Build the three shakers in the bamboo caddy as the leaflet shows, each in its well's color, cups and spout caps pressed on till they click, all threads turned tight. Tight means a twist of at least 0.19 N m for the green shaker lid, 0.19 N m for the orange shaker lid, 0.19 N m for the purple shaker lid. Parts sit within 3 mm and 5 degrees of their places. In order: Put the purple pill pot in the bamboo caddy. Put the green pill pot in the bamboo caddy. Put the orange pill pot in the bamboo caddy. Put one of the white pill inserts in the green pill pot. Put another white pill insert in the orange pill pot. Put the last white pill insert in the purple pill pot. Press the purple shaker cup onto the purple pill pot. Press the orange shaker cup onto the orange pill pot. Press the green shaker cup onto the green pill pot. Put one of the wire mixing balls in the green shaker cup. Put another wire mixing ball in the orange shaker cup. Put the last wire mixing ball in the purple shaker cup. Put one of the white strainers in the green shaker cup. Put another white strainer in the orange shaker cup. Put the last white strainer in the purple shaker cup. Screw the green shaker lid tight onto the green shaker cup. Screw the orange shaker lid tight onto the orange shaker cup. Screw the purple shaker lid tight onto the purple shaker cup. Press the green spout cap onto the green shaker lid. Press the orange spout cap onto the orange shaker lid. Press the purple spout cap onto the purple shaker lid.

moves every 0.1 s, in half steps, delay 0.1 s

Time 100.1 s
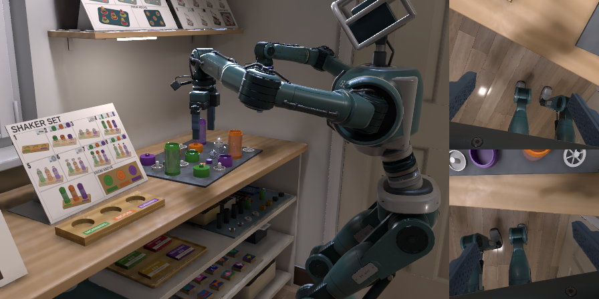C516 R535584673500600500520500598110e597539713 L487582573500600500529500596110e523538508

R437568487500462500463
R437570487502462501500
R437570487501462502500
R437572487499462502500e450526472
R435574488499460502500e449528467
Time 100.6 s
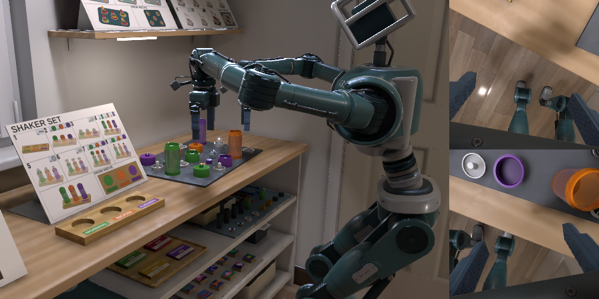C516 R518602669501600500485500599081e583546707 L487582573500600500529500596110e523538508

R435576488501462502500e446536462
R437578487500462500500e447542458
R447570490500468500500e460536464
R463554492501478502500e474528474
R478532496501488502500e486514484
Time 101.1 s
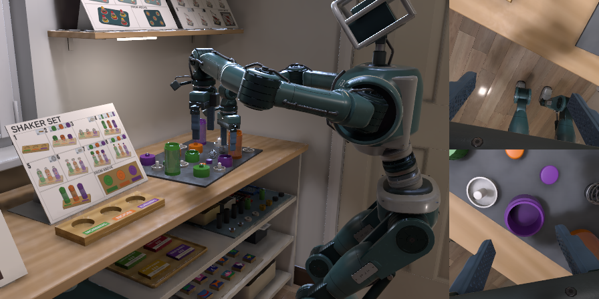C516 R504621667501600500457500590073e571555697 L487582573500600500529500596110e523538508

R492512498499494502500
hold
hold
R500502500
R498510501
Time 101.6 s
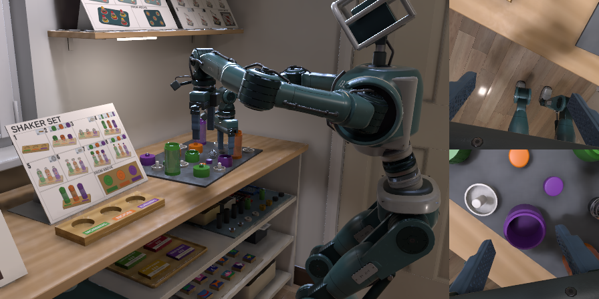C516 R503622666500600500454500589073e570556696 L487582573500600500529500596110e523538508

R498520501
R500532500
R500538500
R500534500
R500522500500500500460
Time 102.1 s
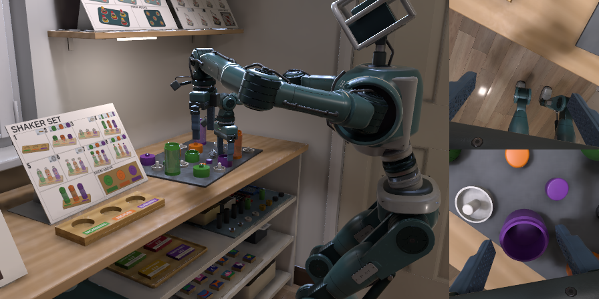C516 R503629667500600500454500589073e570559696 L487582573500600500529500596110e523538508

R500512500500500500460
R500504500500500500460
R500502500500500500460
R500500500500500500490
R500500500500500500490
R500500500500500500490
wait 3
R504482501
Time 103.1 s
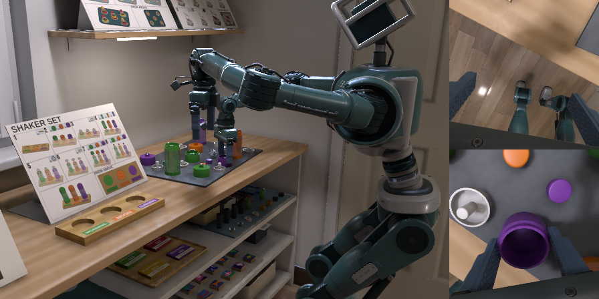C516 R503631667500600500454500589056e570561695 L487582573500600500529500596110e523538508

R513462504
R545446510
R578442517e561460556
R597444523
R604450522499502498500
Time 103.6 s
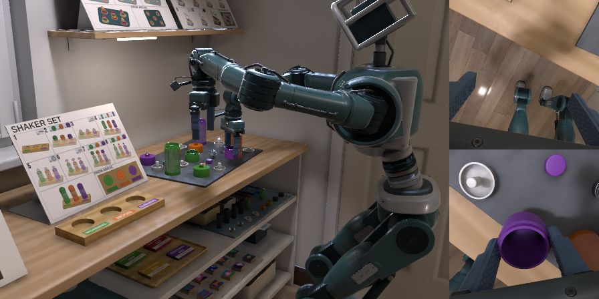C516 R514620669499600501454499589056e581553706 L487582573500600500529500596110e523539509

R604454522
R599456523
R580466518
R555476511
R528486505
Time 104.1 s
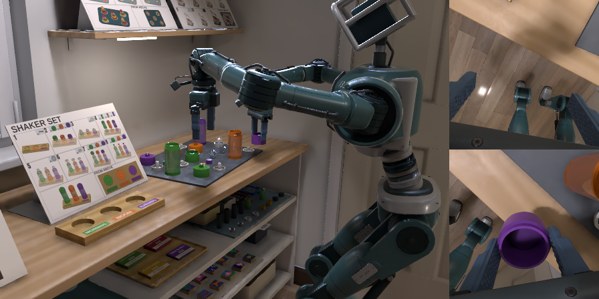C516 R538609675499600500455500589056e601550717 L487582573500600500529500596110e523539509

R510496503
hold
hold
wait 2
B502501505
B505502514
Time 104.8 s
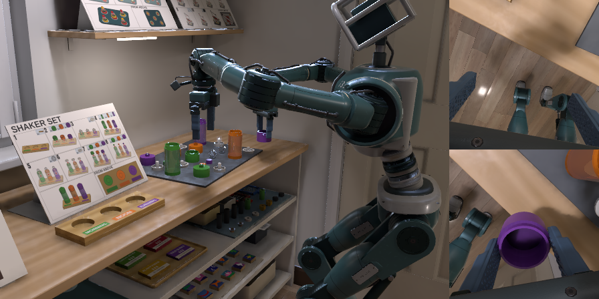C516 R540608675500600500455500589056e601550717 L487582573500600500529500596110e523539508

B509504526
B513507536
B517509545
B520510553
B522511562
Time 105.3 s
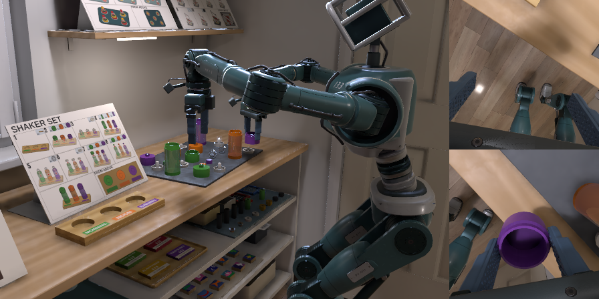C516 R523608663500600500444500583056e575550711 L483582556500600500517500598110e527539493

B524513568
B526514573
B527515577
B528516581
B529516583
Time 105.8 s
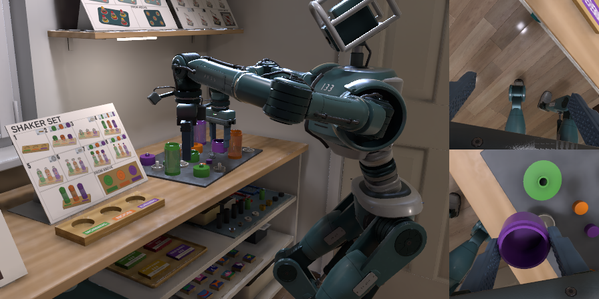C516 R491609630500600500424500565056e527550689 L481582516500600500491500600110e541539467

B529516582
B528515580
B527515577
B526514572
B524513568
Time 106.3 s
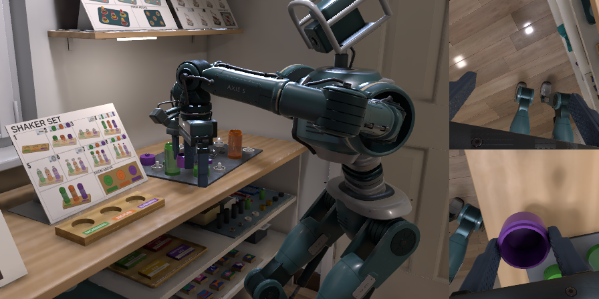C516 R468608585500600500409500540056e485550653 L491582473500600500462500593110e563539444

B522511561
B519510554
B516508545
B513506535
B509504525
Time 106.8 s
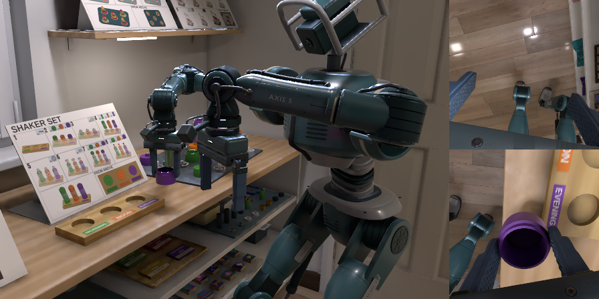C516 R460608551500600500402500521056e465550624 L505582446500600500444500583110e580539433

B505502514
hold
hold
hold
hold
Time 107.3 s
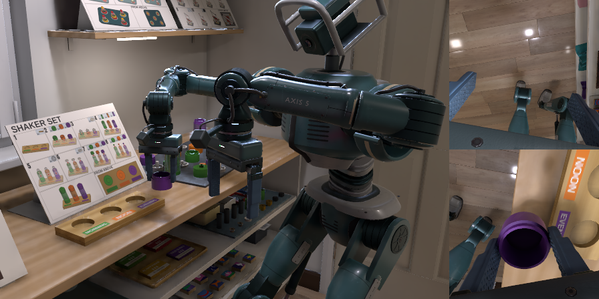C516 R459608546500600500402500518056e463550620 L508582442500600500441500581110e582539432

hold
R500502500 L500504500
R500514500e500514500 L500514500e500514500
R500532500e500532500 L500530500e500532500
R500542500e500542500 L500542500e500542500
R500538500e500540500 L500540500e500540500
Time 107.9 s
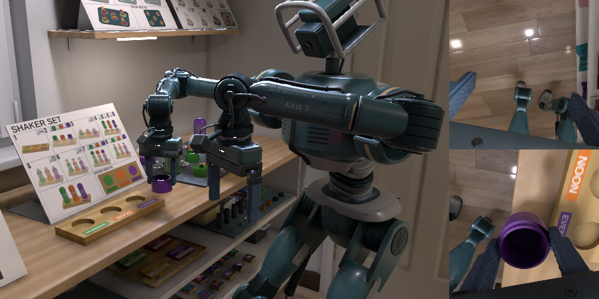C516 R459613546500600500402500518056e462555620 L508587442500600500441500581110e582544432

R500526500e500530500 L500528500e500530500
R500512500
hold
hold
hold
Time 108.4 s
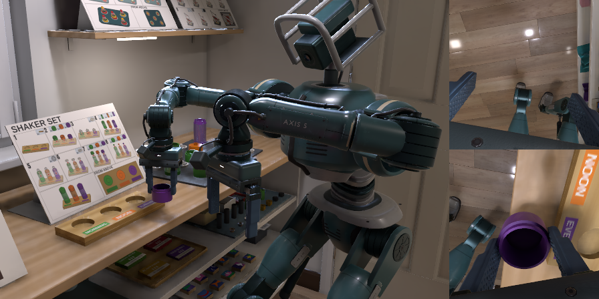C516 R459618546500600500402500518056e462559620 L508591442500600500441500581110e582548432

R484500514
R467500530
R442502553
R426504567
R417508577
